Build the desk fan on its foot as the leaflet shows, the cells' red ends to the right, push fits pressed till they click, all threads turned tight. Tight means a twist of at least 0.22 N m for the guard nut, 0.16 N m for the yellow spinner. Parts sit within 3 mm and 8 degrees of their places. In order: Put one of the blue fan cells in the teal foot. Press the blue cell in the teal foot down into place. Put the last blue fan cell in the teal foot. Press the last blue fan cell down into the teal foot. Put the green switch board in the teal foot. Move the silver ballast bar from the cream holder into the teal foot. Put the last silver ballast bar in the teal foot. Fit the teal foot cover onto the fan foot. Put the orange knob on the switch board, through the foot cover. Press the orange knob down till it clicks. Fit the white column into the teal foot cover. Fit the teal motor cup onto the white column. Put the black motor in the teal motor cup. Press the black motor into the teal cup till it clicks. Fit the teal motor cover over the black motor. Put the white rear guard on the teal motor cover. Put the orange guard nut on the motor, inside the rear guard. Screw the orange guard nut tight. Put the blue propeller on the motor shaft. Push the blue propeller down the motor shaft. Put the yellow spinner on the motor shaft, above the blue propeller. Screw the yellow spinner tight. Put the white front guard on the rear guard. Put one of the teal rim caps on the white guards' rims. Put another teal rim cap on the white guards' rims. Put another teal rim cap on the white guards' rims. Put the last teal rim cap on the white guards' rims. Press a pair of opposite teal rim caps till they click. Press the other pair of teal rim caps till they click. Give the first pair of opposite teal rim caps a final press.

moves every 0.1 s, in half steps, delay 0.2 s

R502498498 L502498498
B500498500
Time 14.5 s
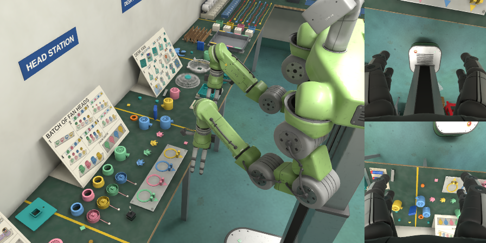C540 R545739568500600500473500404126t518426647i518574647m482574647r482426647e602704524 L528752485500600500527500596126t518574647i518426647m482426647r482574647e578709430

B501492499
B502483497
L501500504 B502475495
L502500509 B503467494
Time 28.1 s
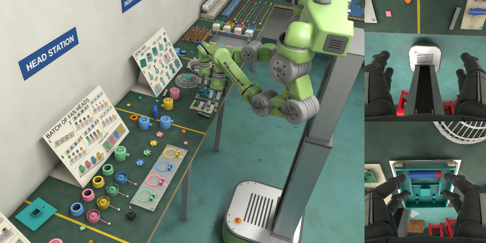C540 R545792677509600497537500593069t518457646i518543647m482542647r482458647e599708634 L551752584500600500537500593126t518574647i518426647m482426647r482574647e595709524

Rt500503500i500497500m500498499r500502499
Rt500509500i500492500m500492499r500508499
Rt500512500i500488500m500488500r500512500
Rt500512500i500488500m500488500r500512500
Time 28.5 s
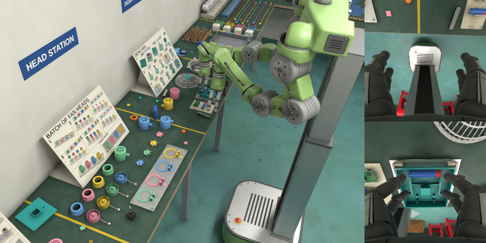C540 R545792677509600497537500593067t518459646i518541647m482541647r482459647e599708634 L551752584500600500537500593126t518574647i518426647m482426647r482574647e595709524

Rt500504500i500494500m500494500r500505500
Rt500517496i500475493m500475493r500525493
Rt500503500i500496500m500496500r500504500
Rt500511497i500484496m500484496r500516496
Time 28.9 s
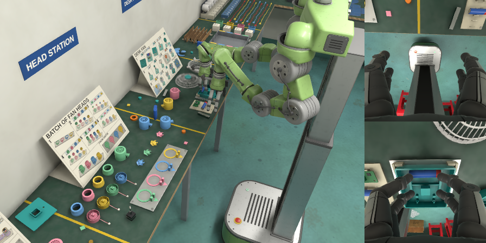C540 R545792677509600497537500593043t518470646i518530647m482529646r482470646e599708634 L551752584500600500537500593126t518574647i518426647m482426647r482574647e595709524

Rt500495502i500508503m500508503r500492503
R502504498
R502510498
R502516498
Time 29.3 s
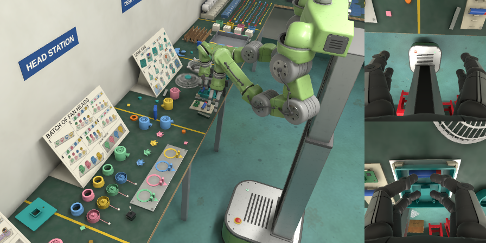C540 R545792677509600497537500593025t518478645i518519645m482519645r482481645e599708634 L551752584500600500537500593126t518574647i518426647m482426647r482574647e595709524

R503524496
R503530496i500504501
R505536495498500498500t500498501i500505501e495516505
R509536496i500505502e497516504
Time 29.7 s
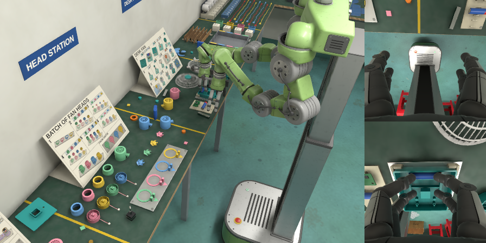C540 R544794677508600497537500593032t518475646i518523645m482525647r482474647e598708635 L552752584500600500537500593126t518574647i518426647m482426647r482574647e595709524

R511534496t501493502i500509502m500504500r500496500e498512500
R509522496t501487502i500514502m500508500r500493500e500506498
R509508496t501485503i500516503m500507500r500493500
R509494496t501484503i500517503
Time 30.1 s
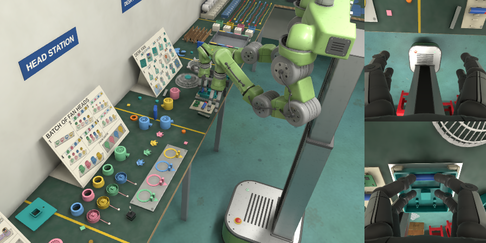C540 R544794677507600497537500593032t518476645i518524645m482527647r482473647e598710635 L552752583500600500537500593126t518574647i518426647m482426647r482574647e595709524

R509484496t501490502i500515503
R507484495t500502499
R503488496t500506499i500497500
Ri500492499
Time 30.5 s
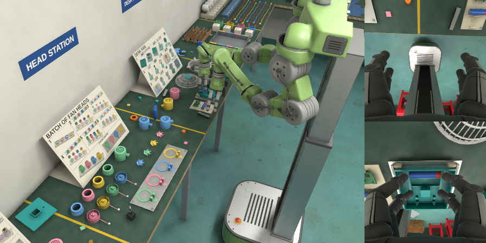C540 R545792677509600496537500593064t519461648i518541648m482533647r482467647e599710634 L551752584500600500537500593126t518574647i518426647m482426647r482574647e595709524

Ri500492499
R500496498i500495499
R501478496
R502460488502502502500t500498500i500502500m500503500r500497500
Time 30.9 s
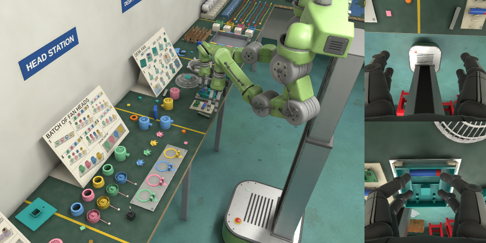C540 R545792677509600496537500593052t519466647i518535647m482533647r482467647e599709634 L551752584500600500537500593126t518574647i518426647m482426647r482574647e595709524

R504454462503502507500t500492500i500508500m500509500r500491500
R504460429503500507500t500487500i500513500m500514500r500486500
R505478405502500509500r500489500
R503494393502502509500
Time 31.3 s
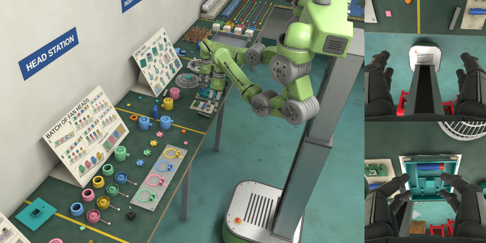C540 R545784672506600498537500593060t519462647i518538647m482538647r482462647e603709630 L551752584500600500537500593126t518574647i518426647m482426647r482574647e595709524

R502500388503502507500
R501500394
R501518414
R500538437
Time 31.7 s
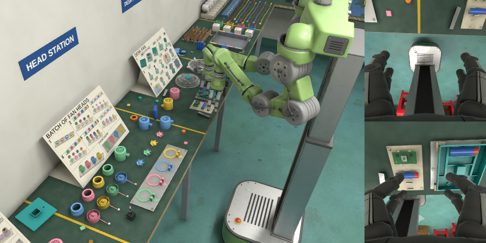C540 R545782649500600501538499592076t519454647i518546647m482547647r482454647e614714617 L551752584500600500537500593126t518574647i518426647m482426647r482574647e595709524

R501544465
R502538488
R502522498500500502500
hold
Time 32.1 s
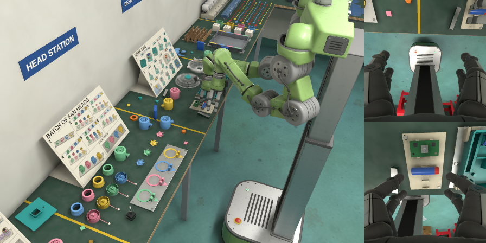C540 R545790638501600500538500592077t519454647i518546647m482547647r482454647e617718611 L551752584500600500537500593126t518574647i518426647m482426647r482574647e595709524

hold
hold
R502514498
R502530500
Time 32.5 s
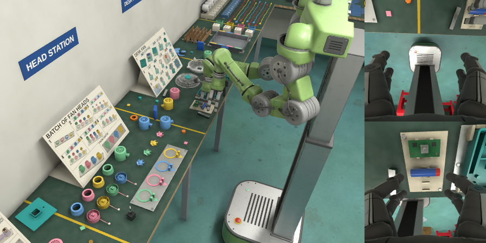C540 R545792638500600500538500592077t519454647i518546647m482547647r482454647e617719611 L551752584500600500537500593126t518574647i518426647m482426647r482574647e595709524

R502530500
R502520500
R502510498
hold
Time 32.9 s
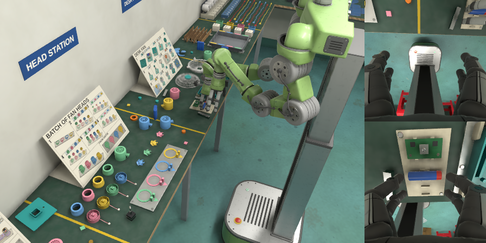C540 R546797638500600500538500592077t519454647i518546647m482547647r482454647e617720612 L551752584500600500537500593126t518574647i518426647m482426647r482574647e595709524

hold
Rt499503500i500498500m500497500r500503500
Rt499508500i500492500m500492500r500508500
Rt500501500i500498500m500498500r500502500
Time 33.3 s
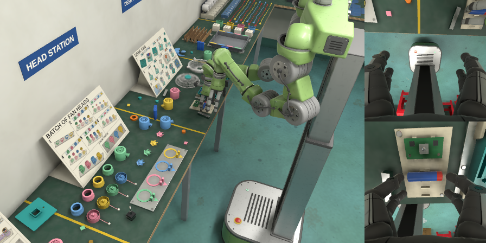C540 R546798638500600500538500592077t519454647i518546647m482547647r482454647e617721612 L551752584500600500537500593126t518574647i518426647m482426647r482574647e595709524

Rt500506499i500491499m500491499r500509499
Rt500503500i500497500m500496500r500504500
Rt500505500i500495500m500495500r500505500
Rt500502500i500496500m500497500r500503500
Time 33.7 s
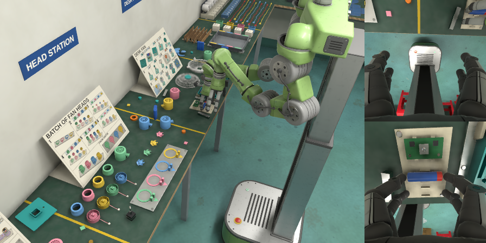C540 R546798638500600500538500592067t518458647i518541647m482542647r482459646e617721612 L551752584500600500537500593126t518574647i518426647m482426647r482574647e595709524

Rt500507499i500487499m500489499r500511499
Rt500513498i500479497m500482497r500518497
Rt500515497i500478495m500482496r500518496
Rt500516497
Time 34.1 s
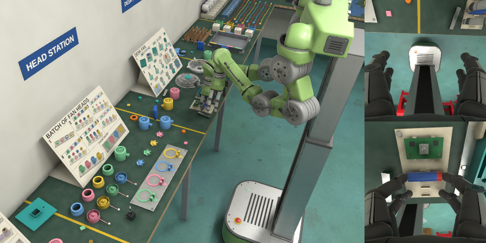C540 R546798638500600500538500592061t518461647i518538647m482532646r482468646e617721612 L551752584500600500537500593126t518574647i518426647m482426647r482574647e595709524

Rt500513498i500484497m500499500r500501500
Rt500510499i500487498m500506502r500494502
Rt500508499i500490499m500509503r500491503
Rt500507499i500491499m500508502r500492502
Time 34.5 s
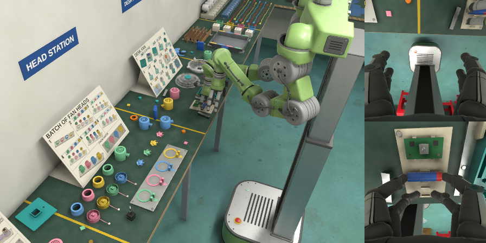C540 R546798638500600500538500592060t518462646i518537647m482519643r482481643e617721612 L551752584500600500537500593126t518574647i518426647m482426647r482574647e595709524

R500494498t500506499i500493499m500507501r500493501
R502478500t500505500m500505501r500494501
R503460505i500494500m500504501
R504442521t500504500m500503501
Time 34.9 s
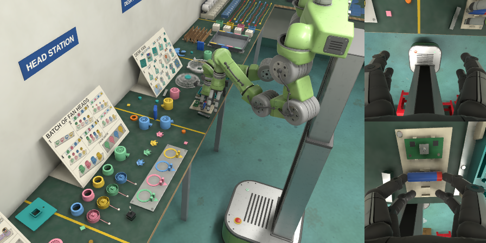C540 R546797638500600500538500592061t518461646i518538647m482529646r482472646e617720612 L551752584500600500537500593126t518574647i518426647m482426647r482574647e595709524

R506436542r500498500
R510454571i500494499m500502500
R514482593m500501500
R514492603t500505500i500492499m500499500r500501500
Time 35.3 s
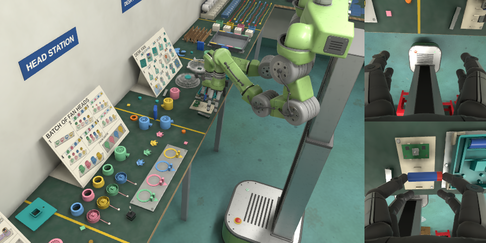C540 R546785645499600500538500592061t518461647i518539647m482532647r482468646e617717613 L551752584500600500537500593126t518574647i518426647m482426647r482574647e595709524

R514494601t500507499i500489498m500496499r500504499
R513498588t500508499i500488498m500494499r500506499
R512506570i500489499m500496499r500504500
R508518540t500506499i500491499m500500499r500500501
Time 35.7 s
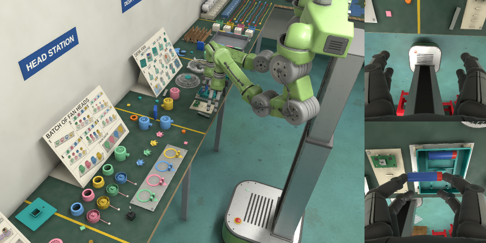C540 R549784667500600499538501592060t518462647i518538647m482531646r482470646e613714622 L551752584500600500537500593126t518574647i518426647m482426647r482574647e595709524

R504528513t500505499i500492499m500503500r500497500
R502520500i500493499r500497500
Rt500504500m500503501r500497500
Ri500494500
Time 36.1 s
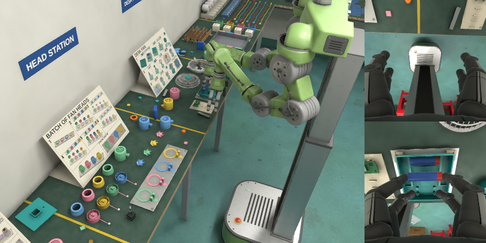C540 R551789675500600500538500592061t518461647i518538647m482530645r482471646e610714627 L551752584500600500537500593126t518574647i518426647m482426647r482574647e595709524

hold
R501500496500498500500t500506499i500491499m500499500r500502500
R500514498t500506499m500498500
R500528500
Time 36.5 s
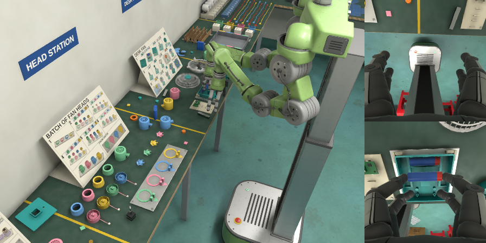C540 R551789675500600500538500592061t518461647i518539647m482532646r482469646e611714627 L551752584500600500537500593126t518574647i518426647m482426647r482574647e595709524

R500530500i500492499m500499500r500499500
R498522498t500505499i500493499m500501500
R501512496m500502500r500498500
Rt500503500i500495500
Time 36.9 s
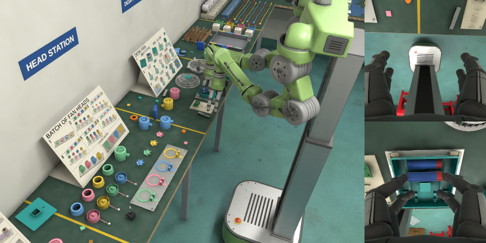C540 R550794675500600500537500593061t518462647i518538647m482530646r482470646e610716628 L551752584500600500537500593126t518574647i518426647m482426647r482574647e595709524

Rt500501500i500498500m500499500r500501500
Rt500499500i500501500m500499500r500501500
Rt500499500i500501500m500501500r500499500
Rt500498500i500502500m500502500r500498500
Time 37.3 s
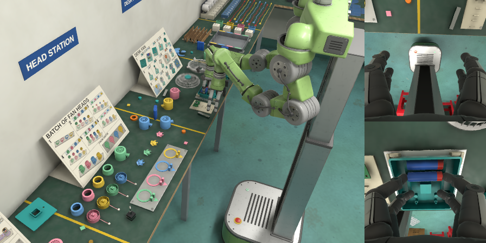C540 R550796675500600500537500593063t518461647i518540647m482531646r482469646e609716628 L551752584500600500537500593126t518574647i518426647m482426647r482574647e595709524

Rt500497500i500502500m500503500r500497500
Rt500495500i500505500m500507500r500492500
Rt500497500i500504500m500510500r500490500
Rt500499500i500501500r500491500
Rt500501500
R500496498
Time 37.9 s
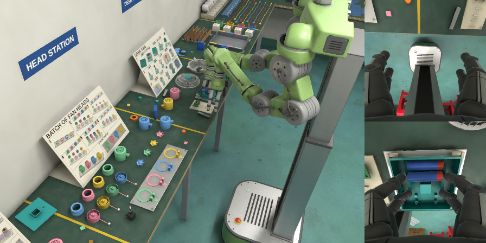C540 R550796675500600500537500593072t518456647i518544647m482537646r482463646e610716628 L551752584500600500537500593126t518574647i518426647m482426647r482574647e595709524

R500484498
R502474498498500498500
R502480498496500489500
R498490500493500482500
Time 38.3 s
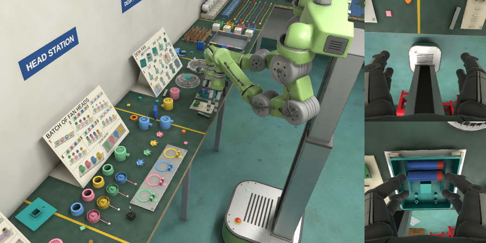C540 R550795675500600500537500593071t518457647i518543647m482542646r482458646e610716628 L551752584500600500537500593126t518574647i518426647m482426647r482574647e595709524

R498494500495500487500
hold
hold
R503498496
